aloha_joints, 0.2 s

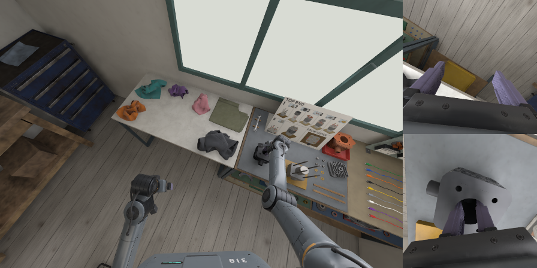R joints 20 5 28 52 16 -72 42, 469 -460 89, 0 0 -100, 100 7 0, 26. L joints -29 7 -11 135 1 -105 12, 251 201 288, 0 0 -100, 0 100 0, 94. Torso joints 778. Base. Head -2 66. Camera 219 -1 1008, 40 -1 -92, -3 -100 0
[-0.507, 0.120, -0.199, 2.359, 0.026, -1.839, 0.207, 1.00, 0.353, 0.095, 0.493, 0.914, 0.286, -1.258, 0.736, 0.28, 0.778, 0.000, 0.000, 0.000, -0.027, 1.156]

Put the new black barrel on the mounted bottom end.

[-0.503, 0.119, -0.202, 2.357, 0.025, -1.840, 0.209, 1.00, 0.334, 0.092, 0.480, 0.984, 0.302, -1.309, 0.728, 0.37, 0.778, 0.000, 0.000, -0.001, -0.027, 1.156]
